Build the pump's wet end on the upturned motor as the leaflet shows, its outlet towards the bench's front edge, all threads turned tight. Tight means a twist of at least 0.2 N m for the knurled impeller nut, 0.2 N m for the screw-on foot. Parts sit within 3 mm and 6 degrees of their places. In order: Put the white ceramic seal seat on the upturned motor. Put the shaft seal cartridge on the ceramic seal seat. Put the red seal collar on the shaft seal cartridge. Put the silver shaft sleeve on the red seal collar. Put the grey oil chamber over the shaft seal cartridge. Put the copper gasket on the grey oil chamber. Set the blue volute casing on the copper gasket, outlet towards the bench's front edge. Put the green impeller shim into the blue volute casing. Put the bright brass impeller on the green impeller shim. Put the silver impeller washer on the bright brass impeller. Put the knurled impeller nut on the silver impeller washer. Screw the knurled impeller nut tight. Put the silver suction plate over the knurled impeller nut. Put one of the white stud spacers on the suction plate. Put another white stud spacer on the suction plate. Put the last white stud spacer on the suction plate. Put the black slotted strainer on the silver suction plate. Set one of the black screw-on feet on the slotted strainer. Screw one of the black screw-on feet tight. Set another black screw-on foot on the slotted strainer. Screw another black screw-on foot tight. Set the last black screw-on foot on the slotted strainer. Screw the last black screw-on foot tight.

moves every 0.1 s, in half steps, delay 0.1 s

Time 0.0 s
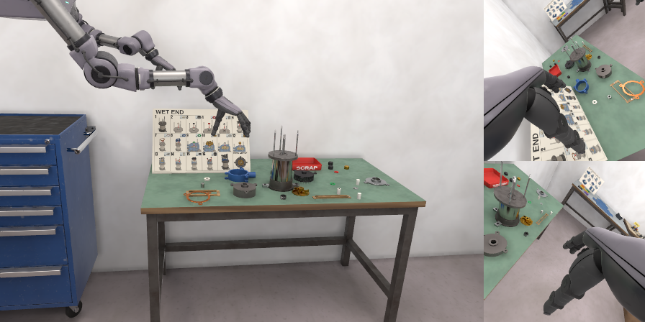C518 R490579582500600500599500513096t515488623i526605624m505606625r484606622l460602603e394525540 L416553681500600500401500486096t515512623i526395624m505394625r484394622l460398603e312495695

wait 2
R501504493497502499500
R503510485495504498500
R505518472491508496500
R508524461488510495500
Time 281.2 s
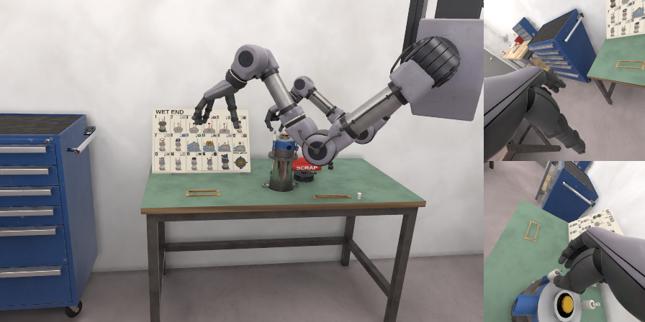C518 R540589658499600500402499521023t515528625i522566625m505566626r489540566l473538559e621579611 L482560533500600500589500455096t515512623i526395624m505394625r484394622l460398603e556570508

hold
Rl500500501
hold
hold
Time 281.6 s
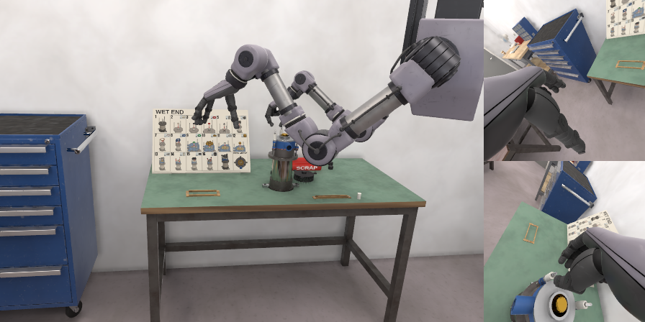C518 R540585658499600500402499521023t515528625i522566625m505566626r489540566l473538559e619577612 L482560533500600500589500455096t515512623i526395624m505394625r484394622l460398603e556570508

R531492490500504500500t500498500i500502500m500501500
R565486478500508500500
R597492470499510498500
R606504469499512498500
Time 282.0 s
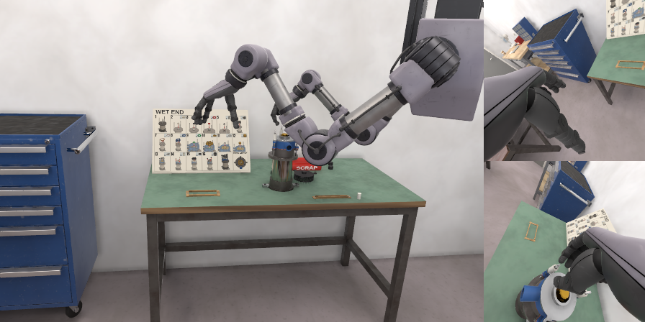C518 R548583655499600501403499525026t515526625i522567625m505567626r489540566l473538560e623580611 L482560533500600500589500455096t515512623i526395624m505394625r484394622l460398603e556570508

R612518471499514498500
R611532474499516498500
R610544476499518498500
R603552480499518498500
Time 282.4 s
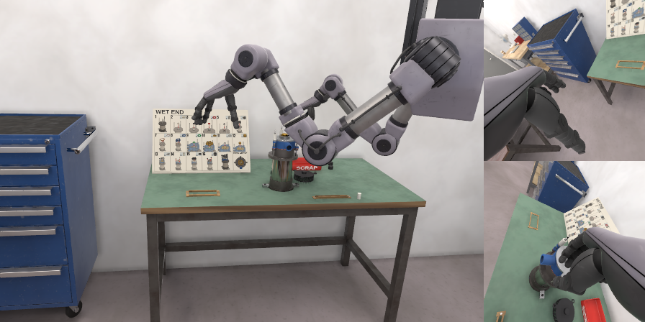C518 R571587650499600501406499535026t515526625i522568625m505567626r489540566l473538560e644589609 L482560533500600500589500455096t515512623i526395624m505394625r484394622l460398603e556570508

R600562482499520498500
R594568485498522501500
R591574487498524501500
R589576488500522500500
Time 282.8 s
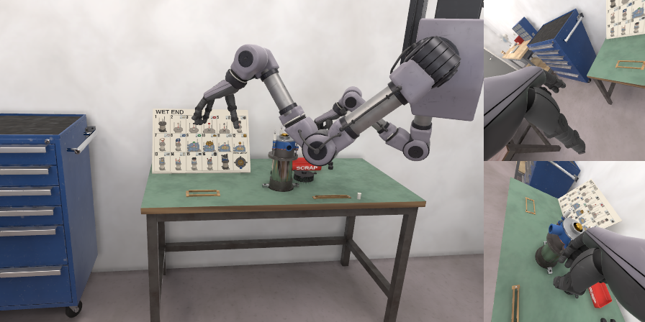C518 R591600646499600500412499548026t515526625i522568625m505567626r489540566l473538560e673591605 L482560533500600500589500455096t515512623i526395624m505394625r484394622l460398603e556570508

R586576487500522500500
R585576488500522500500
R585576488499522498500
R586578487499522498500
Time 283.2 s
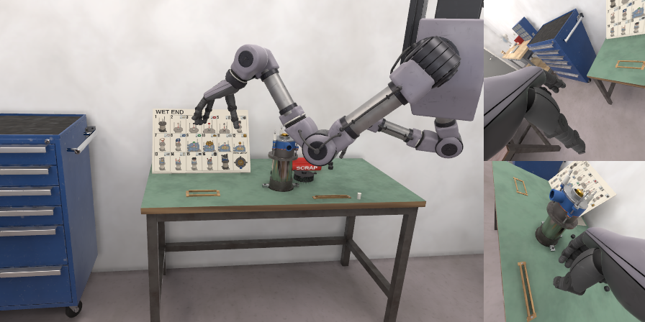C518 R611618644500600500423500563026t515526625i522568625m505567626r489540566l473538560e704583596 L482560533500600500589500455096t515512623i526395624m505394625r484394622l460398603e556570508

R588576486500520500500
R589576483502520499500
R589576483502518499500
R583574482500518500500
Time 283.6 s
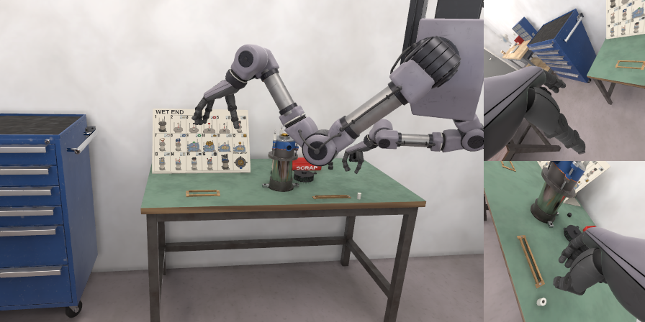C518 R627631641500600500431500573026t515526625i522568625m505567626r489540566l473538560e716576590 L482560533500600500589500455096t515512623i526395624m505394625r484394622l460398603e556570508

R569566485500514500500
R547554490500512500500
R522534495
R506512499
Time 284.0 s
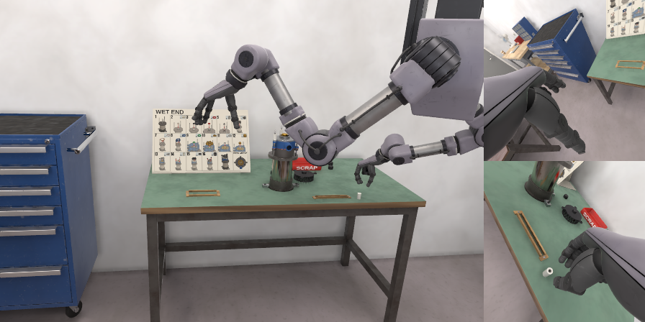C518 R640645638500600500439500579026t515526625i522568625m505567626r489540566l473538560e723570583 L482560533500600500589500455096t515512623i526395624m505394625r484394622l460398603e556570508

hold
hold
hold
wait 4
R488520502
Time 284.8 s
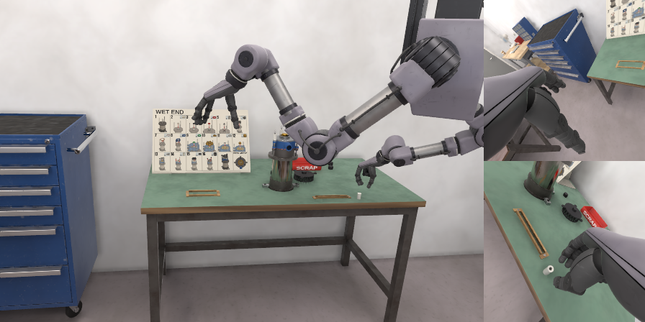C518 R640645639500600500439500579026t515526625i522568625m505567626r489540566l473538560e723570583 L482560533500600500589500455096t515512623i526395624m505394625r484394622l460398603e556570508

R478542505
R475552504
R488544502
R496536502
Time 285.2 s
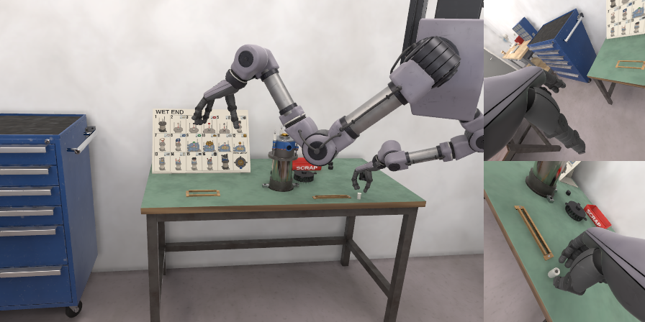C518 R636651639500600500439500579026t515526625i522568625m505567626r489540566l473538560e717575581 L482560533500600500589500455096t515512623i526395624m505394625r484394622l460398603e556570508

R500526500
R499514498
R500506500
hold
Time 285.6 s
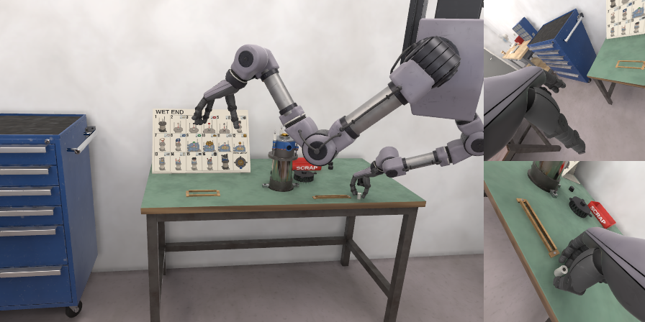C518 R636657639500600500439500579026t515526625i522568625m505567626r489540566l473538560e714577579 L482560533500600500589500455096t515512623i526395624m505394625r484394622l460398603e556570508

hold
Rt500503500i500498500m500498500
Rt500507500i500495500m500494500
hold
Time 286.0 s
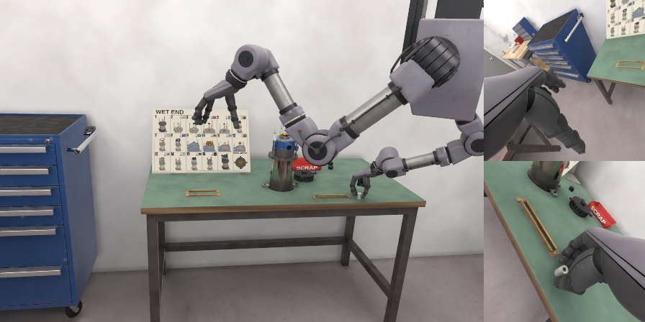C518 R636657639500600500439500579024t515527625i522567625m505566626r489540566l473538560e714577580 L482560533500600500589500455096t515512623i526395624m505394625r484394622l460398603e556570508

Rt500506500i500495500m500494500
Rt500505500i500495500m500494500
Rt500505500i500495500m500494500
Rt500501499i500495500m500499499
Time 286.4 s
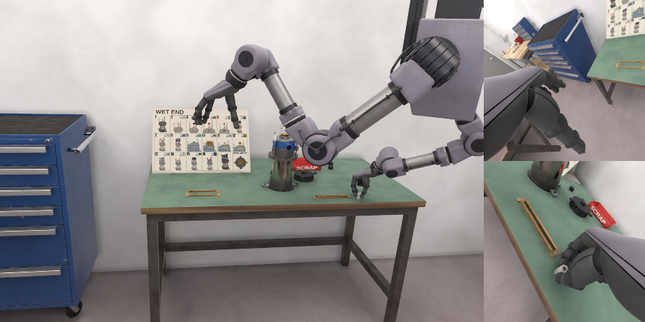C518 R636657639500600500439500579011t515534625i522560625m505559626r489540566l473538560e714577580 L482560533500600500589500455096t515512623i526395624m505394625r484394622l460398603e556570508

Rt500503499i500499500m500497499
Rt501508498i500498499m500496498l500500499
Rt501513496i500497498m500494497r500500497l500500497
Rt501511497m500495498
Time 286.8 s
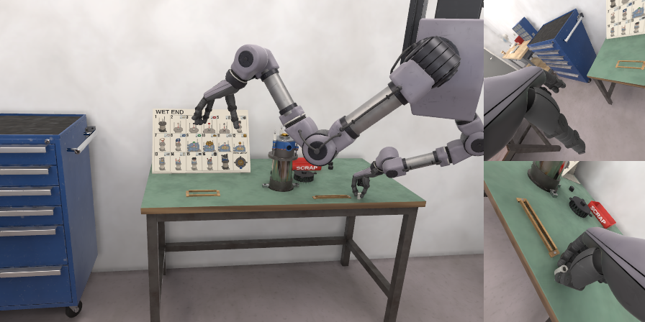C518 R636657639500600500439500579010t515534625i522559626m505558626r489540566l473538559e714577580 L482560533500600500589500455096t515512623i526395624m505394625r484394622l460398603e556570508

Ri500496499r500500497
Rm500494498r500500497l500500498
Rl500500498
Rr500500497l500500498
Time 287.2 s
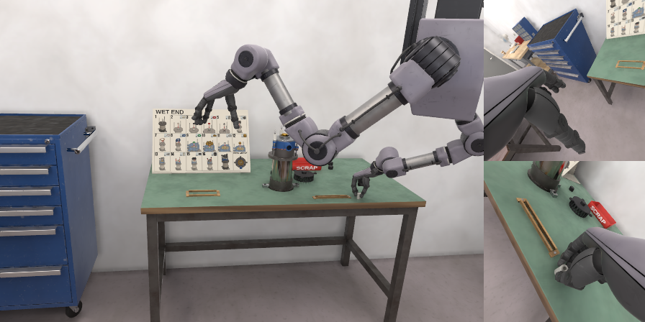C518 R636657639500600500439500579009t515535625i522560626m505558626r489540562l473538556e714577580 L482560533500600500589500455096t515512623i526395624m505394625r484394622l460398603e556570508

R500498500r500501497l500500498
R500490500
R500478500r500501498l500501498
R498460501
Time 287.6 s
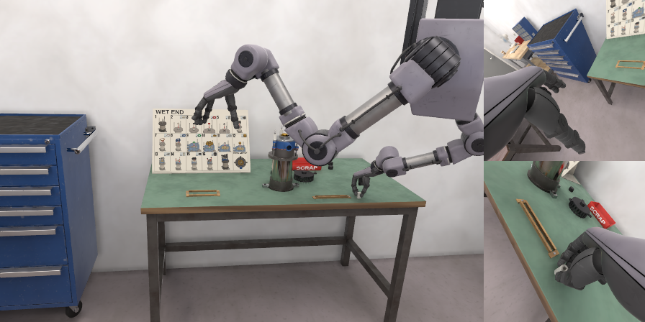C518 R636656639500600500439500579009t515535625i522559626m505558626r488541558l473538554e714577580 L482560533500600500589500455096t515512623i526395624m505394625r484394622l460398603e556570508

R490446503
R466432512r500501499l500501498
R439426522
R420426528
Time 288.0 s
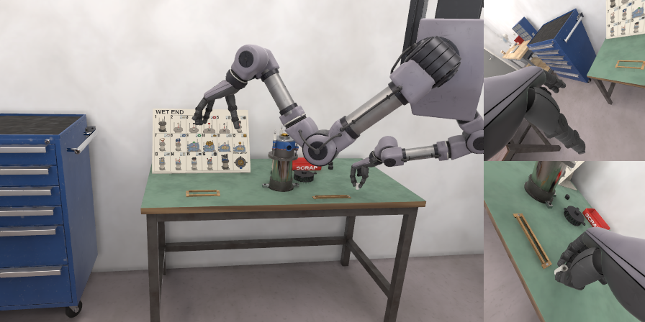C518 R631644641500600500439500579009t515535625i522559626m505558626r488542557l472539552e716576582 L483560533500600500589500455096t515512623i526395624m505394625r484394622l460398603e556570508

R415430528
R417430527500502500500
R417426527500504500500
R420422528500504500500
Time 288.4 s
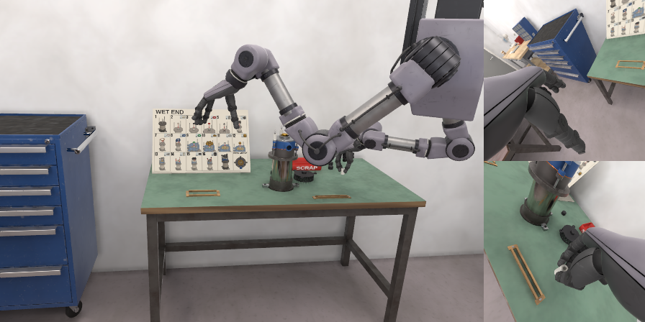C518 R612627647500600500440500580009t515535625i522559626m505558626r488542557l472540551e698587588 L482560533500600500589500455096t515512623i526395624m505394625r484394622l460398603e556570508

R421418527500506500500
R427414524500506500500
R429414520500506500500
R429408520500506500500t500510497i500494498r500501499
